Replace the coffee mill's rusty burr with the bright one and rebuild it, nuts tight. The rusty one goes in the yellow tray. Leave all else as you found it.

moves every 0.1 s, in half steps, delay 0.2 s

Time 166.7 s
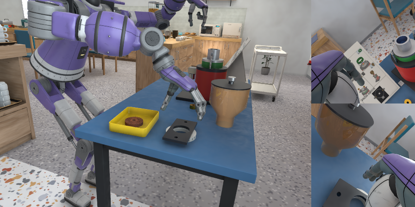C520 R522562402500600500593500463096t515488623i521602625m504606626r487607622e426501412 L551496545500600500417500555028t516483624i515423625m506456574r490460566e506493613

hold
hold
hold
R500510500
R498520500500498500500
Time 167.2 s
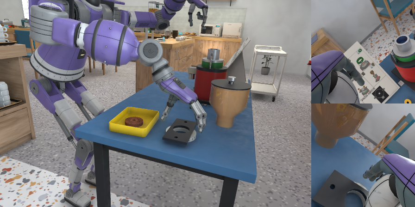C520 R522566401500600500593500463096t515488623i521602625m504606626r487607622e426502413 L551496545500600500417500555028t516483624i515423625m506456574r490460566e506493613

R498526500e502504502
R498526500
R500524502
R500522502
R502512500
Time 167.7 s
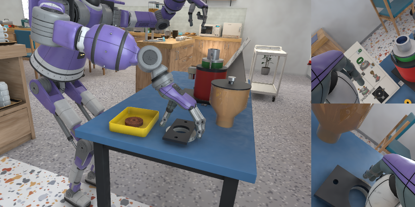C520 R522572401500600500593500464096t515488623i521602625m504606626r487607622e427504413 L551496545500600500417500555028t516483624i515423625m506456574r490460566e506493613

hold
hold
Rt500504501i501500500m500497499r500497500
Rt500510502i500494500m500492500r500491500
Rt500514501i500491500m500488500r500488500
Rt500512500i500491499m500487500r500489500
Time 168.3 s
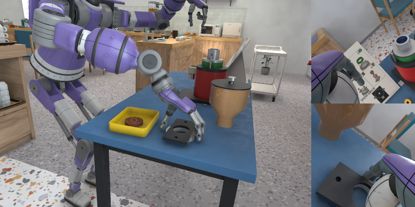C520 R522573401500600500593500464096t515489623i521601626m504605625r487605622e427505413 L551496545500600500417500555028t516483624i515423625m506456574r490460566e506493613

Rt500500501i500502500m500500501r500496500
Rt500506502i500497501m500502500
Rt500513502i499492502m500501500
Rt500519503i500490502m500496501
R500500500m500495500
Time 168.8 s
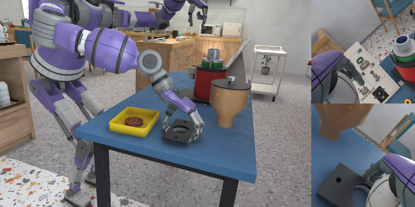C520 R522573401500600500593500464086t515496625i521597626m504598625r487595622e427505413 L551496545500600500417500555028t516483624i515423625m506456574r490460566e506493613

R500488500t500517501i500489501m500493500r500499500
R500470500i499488501
R501444504
R502426512r500499500
R501416535t501517501i499488501m501493500
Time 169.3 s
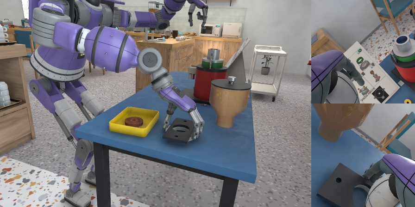C520 R522570401500600500593500464082t515499626i521596626m504597625r487594622e426503413 L551496545500600501417500555028t516483624i515423625m506456574r490460566e506493613

R501412557
R503412573
R504414580
R503418582e512462504
R503418583e517460507
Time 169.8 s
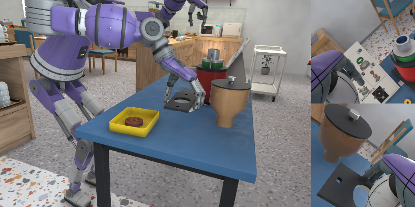C520 R522549413500600499593499464082t515499625i521596626m504597625r487593622e425494412 L551496545500600500417500555028t516483624i515423625m506456574r490460566e506493613

R509418582e526460512
R518418580e539458520
R529418575
R539418575
R552422569
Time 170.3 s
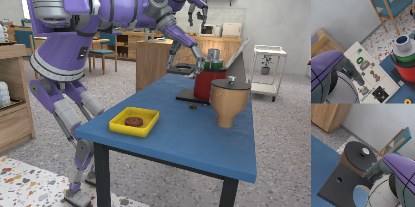C520 R525528434500600500593500464082t515499625i521596626m504596625r487593622e433484416 L551496545500600500417500555028t516483624i515423625m506456574r490460566e506493613

R565426565
R573432564
R572440570
R567454579
R563468591
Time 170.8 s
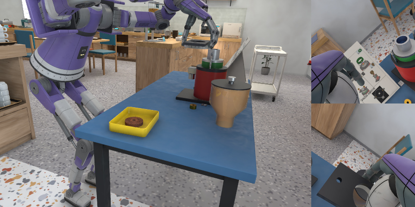C520 R541509451500600500593500464082t515499625i521596626m504596625r487593622e452474431 L551496545500600501417500555028t516483624i515423625m506456574r490460566e506493613

R557482600
R549494603
R546502606
R543510600500502498500
R534530578
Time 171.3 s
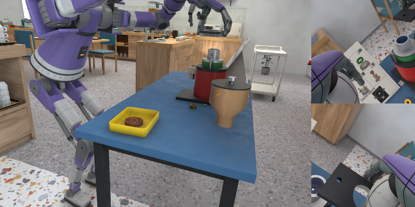C520 R555503475499600500593501464082t515499625i521596626m504596625r487593622e467471454 L551496545500600501417500555028t516483624i515423625m506456574r490460566e506493613

R523552548
R513556522
R505542507
R500522502
hold
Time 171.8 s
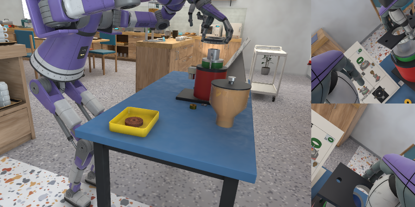C520 R562513490500600500593500463082t515499625i521596626m504596625r487593622e472476464 L551496545500600501417500555028t516483624i515423625m506456574r490460566e506493613

hold
hold
R498500500498500498500
R498502500499500496500
R496504499497502491500
R494508501496502485500
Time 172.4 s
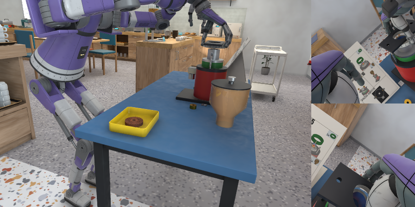C520 R562515490501600499593499463082t515499625i521596626m504596625r487593622e472476463 L551496545500600500417500555028t516483624i515423625m506456574r490460566e506493613

R494508501496502485500
R496508501498500488500
hold
R502502500498500498500
hold
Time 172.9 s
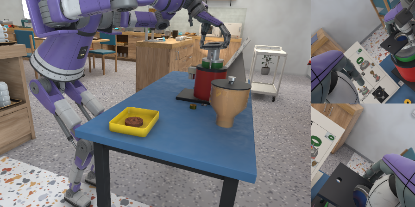C520 R561517490512599497592488462082t515499625i521596626m504596625r487593622e470477457 L551496545500600500417500555028t516483624i515423625m506456574r490460566e506493613

R504500501
R504500501
R502504500501500504500
R502506500501500508500
R504508499500500512500
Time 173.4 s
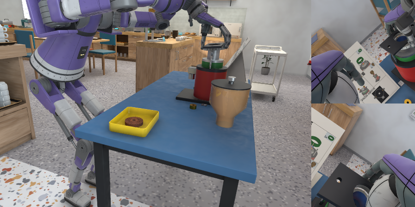C520 R562518490512599496592487462082t515499625i521596626m504596625r487593622e471477459 L551496545500600500417500555028t516483624i515423625m506456574r490460566e506493613

R504508499500500512500
R502508500500500510500
R500508500
R500510500
R498510500
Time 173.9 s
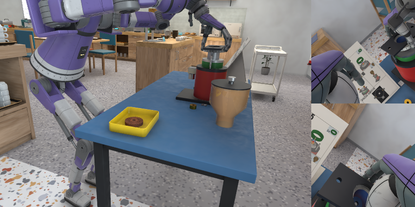C520 R563520490503600497592497462082t515499625i521595626m504596625r487593622e473479463 L551496545500600500417500555028t516483624i515423625m506456574r490460566e506493613

R498506500
hold
R500500500
hold
hold
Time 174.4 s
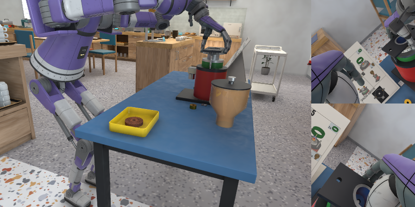C520 R562522490503600497592496462082t515499625i521595626m504596625r487593622e473479462 L551496545500600500417500555028t516483624i515423625m506456574r490460566e506493613

hold
R500500502
R500502502
R500506500
R500510500
R500512500
R500510500
R500510500
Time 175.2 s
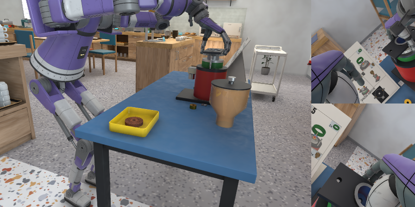C520 R562524490503600497592496462082t515499625i521595626m504596625r487593622e473480462 L551496545500600500417500555028t516483624i515423625m506456574r490460566e506493613

R500510500
R500512500
R500510500
R498510500t502518501i499489501m500494500r500499500
R498506500
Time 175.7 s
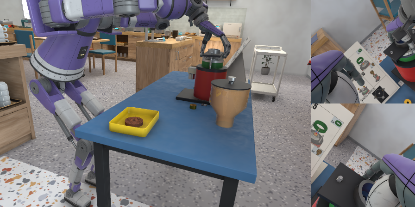C520 R562527490503600497592496462082t515499625i521595626m504596625r487593622e473482462 L551496545500600500417500555028t516483624i515423625m506456574r490460566e506493613

hold
R500502500
hold
Rt500514501i500491501m500495500 L500502500t499503500i500497500
Rt500505500i500497500m500498500 L501512496t499509500i500492500
Rt500499500i500501500m500501500 L503528494498498502500t499514500i500486500
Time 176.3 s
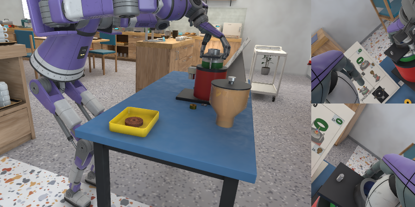C520 R562528490502600497592497462082t516499625i521596626m504596625r488593622e473482462 L551496545500600500417500555028t516483624i515423625m506456574r490460566e506493613

Rt500499500i500501500r500502500 L506554489495498503500t500517500i500483500
R500498500t500498500i500502500m500502500r500503500 L507580483493496503500
R500488500500502500500t500498500i500502500m500502500r500504500 L508598477491496503500t500507500
R500474500t500495500i500505500m500506500r500506500 L508606475491496505500
R500456500t500494499i500506499m500508500r500511500 L508606477491496505500
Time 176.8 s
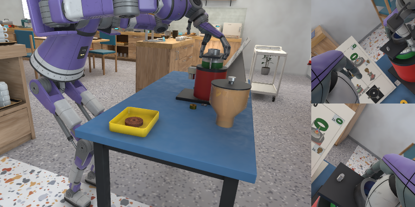C520 R562527490502600497592497462088t516496625i521599625m503599625r487595622e473482462 L553512541498600496415500553057t515502624i515404625m506456574r490460566e504500615

R500440500t499495499i500505499r500509500 L508608477491496505500
R497432495t499496499r500506499 L508610475491496505500e489536504
R492434489502498500500 L508606475491496505500
R476452460504496501500 L508608475491496505500
R458478435506496499500m501500500r500501500 L508608475491496505500
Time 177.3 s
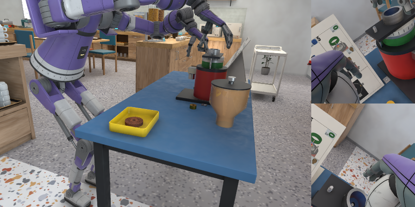C520 R562513489502600498592497462096t515488623i521606624m503607625r487606622e472475463 L555540534493599489413500550057t515503624i515404625m506456574r490460566e502510616

R448508415508496499500 L508604477491496503500
R445530414510494500500 L507596479493496503500
R450556421510492500500 L504574488496498501500
R456574432510492498500 L501550494
R468590448510494500500 L500524498
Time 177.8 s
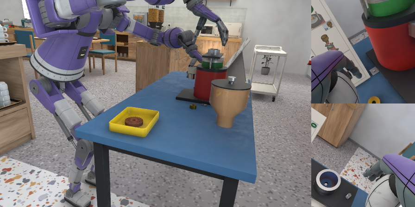C520 R549515471504600505594498466096t515488623i521605624m504607625r487607621e459478438 L556564529490598483412500548057t515503624i515404625m506456574r490460566e500521613

R474600461512494500500
R482606473510494500500 L502500500
R485608477510494500500
R489604482508496499500
R489608482508496499500e482552487
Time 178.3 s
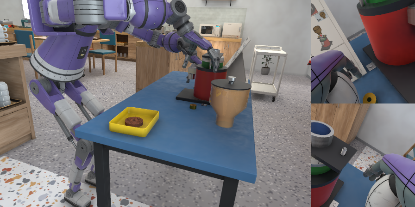C520 R543540461505599514596499472096t515488623i521605624m504607625r487607621e450492426 L556567529491598482412500548057t515503624i515404625m506456574r490460566e499522613

R490602484509494497500e481546489
R490592484507496497500
R494572489504498499500
R497546495
R500522500
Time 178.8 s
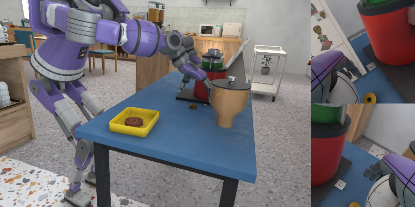C520 R541565458505598520597500475096t515488623i521605624m504607625r487607621e446504424 L556567528491598482412500548057t515503624i515404625m506456574r490460566e499522613

hold
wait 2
Ri499500500m500499500
Ri498500500m499488501r500493501
Ri496500500m500456488r500467498
Ri495500500m501441464r502438474
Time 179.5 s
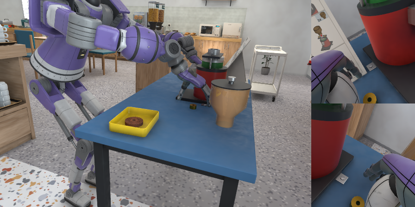C520 R541567458505598520597500475096t515488623i521605624m504604626r487606622e446506424 L556567529491598482412500548057t515503624i515404625m506456574r490460566e499522613

Rm502454454r502444453
Rm502479464r504468448
Rm501495484
Rm501498493
Rm500500495
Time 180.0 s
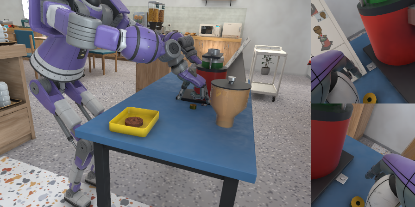C520 R541567458505598520597500475071t515488623i516604625m506544579r490541569e446506424 L556567529491598482412500548057t515503624i515404625m506456574r490460566e499522613

hold
hold
R500512500t500501500i499499500 L498512500t500497500i500502500
R498526500t500506501i499493501 L498526500t500492500i500508500e498502502
R498532500t500511501i500488500 L498532500t500486500i500513500
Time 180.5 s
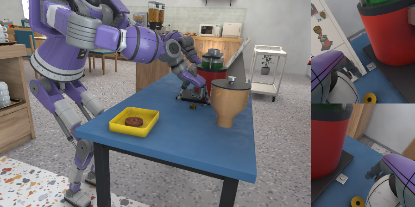C520 R541568458505598520597500475070t515488623i516603625m506544574r490540567e446506424 L556568529491598482412500548057t515502624i515404625m506456574r490460566e499522613

R500526500t500515501i500491500 L500526500t500487500i500513500
R500514500t500513500 Lt500487500i500512500
R500506500t500512500i500494499 L500506500t500488500i500512500
Rt500513500i500490500 Lt500490500i500512500
Rt500513500i500489500 Lt500491500i500512500
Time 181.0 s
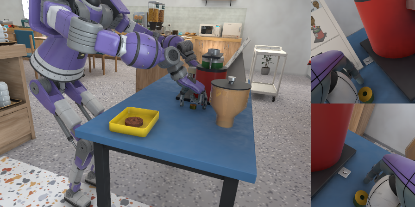C520 R540573458505598520597500475045t515506624i515589626m506544574r490540567e446509425 L556573529491598482412500548029t515484624i515422625m506456574r490460566e499523613

Rt500512500i500488500 Lt500492500i500512500
Rt500510500i500488500 Lt500491500i500505500
Rt500508500i500488500 Lt500491500i500506500
Rt499508500i500487500 Lt501498499i501505499
Rt500509500i500494500 Lt501493498i502512497m500500497r500500497
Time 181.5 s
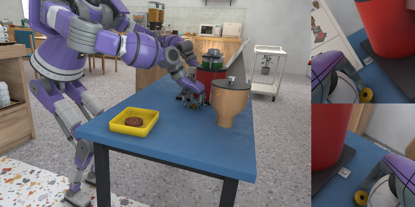C520 R540573458505598520597500475021t515521624i515571626m506544574r490540567e446509425 L556573529490598482412500548012t515473625i515435626m506456574r490460566e499523613

R500498498t500509500i500494500 L500500500t502487496i503518494
R500486500t500505499i501492498r500500499 L500488500t501490497i502511496m500500497r500500497
R500470500t501509497i502485495m500500497r500500497 L500472500t500494498i500505498m500500497r500500497
R502446502t501511496i503482494 L502452500m500500497r500500497
R502426502t501508497i501491497m500500497r500500497 L502434498t501494499m500500497
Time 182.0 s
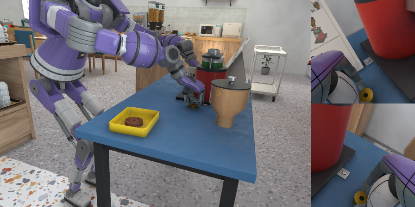C520 R540570458505598520597500475012t515527625i515563626m506544573r490540566e446507425 L556571529490598482412500548011t515474624i516438625m506456571r490460563e499523613

R507408507t501508498i501494498m500500497r500500497 L503420494m500500497r500500497
R509396509t501508498i500495499m500500497 L506408489t501493499i501507498m500500497
R514390514m500500497r500500497 L507402483t501491498i501508498m500500497r500499497
R514388516m500500497r500500497 L509400479t501489497i501510497m500500497
R515384519t501507499m500500497 L510394477t502488497i502511497e529462470
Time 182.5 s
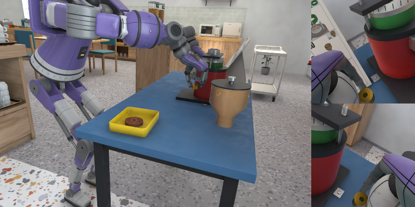C520 R542547459505598520597500475012t515526624i515563625m506544569r491540561e447497424 L557550527491598482412500548012t515474624i515438625m506456566r490459558e503517611

R515384519i501493498m500500497r499501497 L510394477t501486497i502513496m500499498r500499499e530458466
R517386519m500500497 L510396477t502485496i503515495e528460464
R521388523 L512396478m500499499e529458458
R533402537r500501499 L513398472t502484496i503516495r499499499
R545422551 L518402462
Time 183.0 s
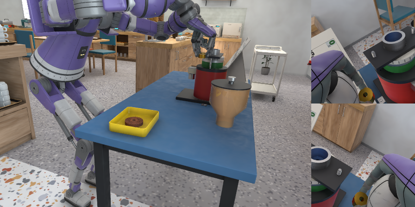C520 R547518464505598520597500475012t515526624i515563625m506544564r490541557e452482429 L559524521490598482412500548011t515473624i516438625m506455563r490458557e510507602

R550476556i501493498m500501500 L527426443
R543528547i501494498r500501500 L533458428
R528550529i501493498 L529504430
R511540510t502510498i502491498m500500499 L522540449
R502524502t502508498i501493498r500500499 L513550472
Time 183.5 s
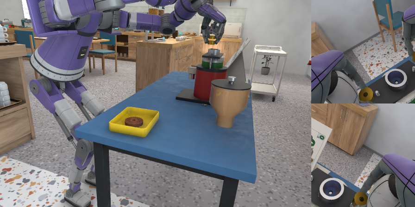C520 R557514476505598520597500475012t515526624i515563625m506545564r490543557e463480442 L566509506490598482412499548011t515473624i517438625m506455563r489457556e516498584

Rt502507498 L505538491
L500522500
R498500500t501506499m500500501
Rr500500501
hold
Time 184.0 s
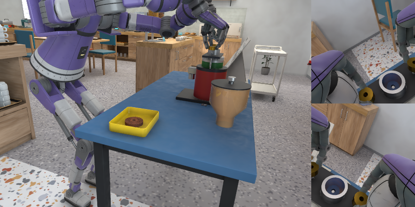C520 R557517476505598520597500475012t516526624i515563625m507545563r490543556e463481441 L567517503490598482412500548011t515473624i517438625m506455563r489457556e516502582

L502500500t503484496
R502504500 L504504501
R504508499498500502500 L506508499502500502500
R504510499 L504510499
R502510498 L502510500
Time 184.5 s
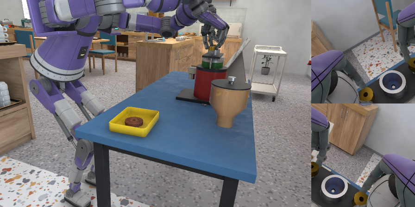C520 R557518476505598520597500475012t516526624i515562625m507545564r490543557e463482442 L568518503490598483412499548011t516473624i517438625m506455563r489457556e516502582

R500510500 L500512500
R500510500 L500512500
R502510500 L500512500
R500510500 L500510500
R500510500 L500510500
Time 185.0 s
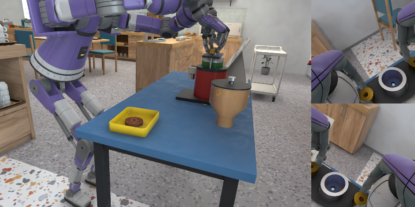C520 R558520476504598519597500475012t516526624i515562625m507545564r490543557e463483442 L568521503490598483412499548011t516473624i517438625m506455563r489457556e516504582

R500506500 L500506500
Rt500507498i501494498 L500504500t504484495
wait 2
R500500500500498500500t500505499i501495499 Lt503488497i501512496
Rt500502500i500498500 L500504500500498500500t501496499i500504499
Rt500499500i500501500 Lt500501500i500499500
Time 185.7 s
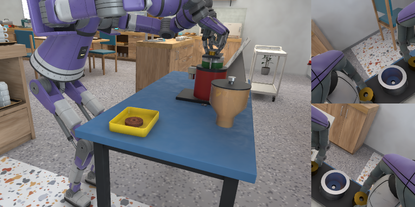C520 R558522476505598519597500475012t515526624i515563625m507545564r490543557e463484442 L568522503490598483412499548011t516473624i517438625m506455563r489457556e516504582

Rt500499500i500501500 L500502500500500500500t500501500
R498502500t500498500i500502500 L496502499t500502500i500498500
R493502505502502498500t500497500i500502500 L493500503498500500500t500502500i500498500
R480502523i500502500 L486500526t500504500i500497500e494500536
R470502538t500499500i500501499 L481500544t500501500i500498500
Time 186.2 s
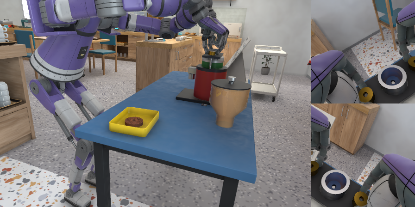C520 R558522476505598519597500476015t515525624i515565625m507545564r490543557e463484441 L568522503490598483412499547015t516475624i517435626m506455563r489457556e516505583

R477502519t500501500 L482500522
R489500480 L482498483i501507498
R487500453i500491499 L475498456i501508498
R484500445i500489498 L470498449i503509498
R516500450i499485498 L502498448500504500500i504515498
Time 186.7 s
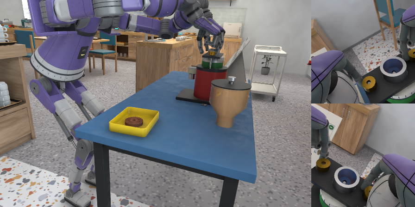C520 R554522479506598520597499476021t515524624i516575626m507545564r490543557e460484438 L565522507491598482411500546022t516476624i514424626m506455563r489457556e515505587

R555498474i501485497 L545498456i503516498
R555500509i500499500m500499503r500499503 L554500494i500501500m500501504r500501503
R527502535i500505501m500499505r500499505 L534502528i498495501m500502507r501502506
R511498546i500507501m500500504r500499505 L523498544t499500500i497493501m500502507r501503507
R512500554m500501504r500499504 L525498546t493498500m500500505r500501505
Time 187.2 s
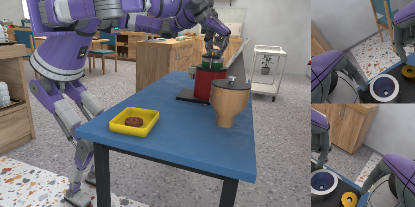C520 R561522472505598520597501475017t512522624i516563624m507544565r490542558e464484443 L570522498489598482412499548016t519477624i518436624m506456565r489458557e516504578

R482502550t511505501m500500502e495486495 L496500552t490495499
R446502532t511510500m500500502e470486457 L456502546t491490499
R447500492t503504500m500500502r500499501e465494450 L446500508t498496499m500500501r500500501
R473498463t499500500r500499502 L466498468t502500500m500500502r500500502e504496490
R489500452i499500501m500499503 L477500454
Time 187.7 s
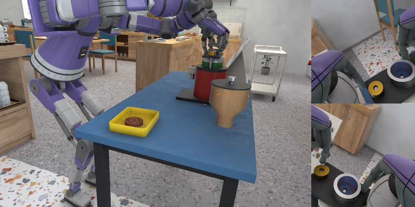C520 R555522482506598520597500475017t517524624i516569625m507544570r490541563e462483440 L567522509491598482412500547017t513476624i515430625m506456571r490459563e514506589

R489500444t498499500i498498500 L472500447m500500502
R516500448i498493500 L502500446i502509500
R553498470i499490499 L546498454i502512499
R555500509i500497500 L554500494i500504500
R527504537i500500499m500500501r500500501 L534504530i500499500
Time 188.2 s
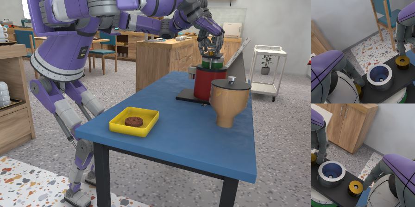C520 R555522471506598520597500475018t515524624i515570626m507543573r490540565e461484439 L564522498490598482412500548018t515476624i515430626m506457574r490459565e516504579

R511500548i500501500 L523498544
R512500552t507502500 L525498546t494497500
R482502548t510505500i500501500 L496500550t492494499
R447502530t510509500 L457502544t492490499
R447500492t503504500 L446500506t498496500r500501501
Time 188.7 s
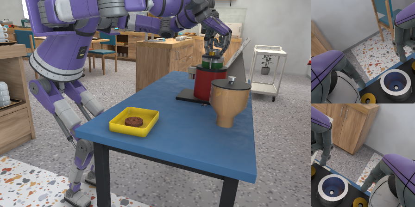C520 R561522479505598520597500475023t512518625i515570626m507543574r490540566e465483445 L572522505490598482412500548023t517482625i515430625m506456574r490459565e515504584

R473498463t499500500 L466498470t501500500e501498494
R487502451t497499500 L477502456
R489502444 L472502449
R516502448i499492499 L502500446i502509499
R555498472i499490499 L546498454i502512499
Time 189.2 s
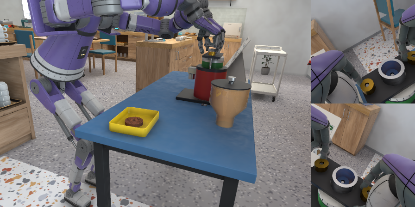C520 R554522476506598520597499476022t516524624i516579626m507543574r490540566e459483436 L564522504491598481412501547022t514476624i513421626m507456574r490460566e515505585

R553500508i500497500 L554500494i500503500
R527502537i499500500 L534504530
R511498548i500501500 L523498544i499498500
R512500554t506502500i500501500 L525498546
R482502548t510505500 L496500550t492494499
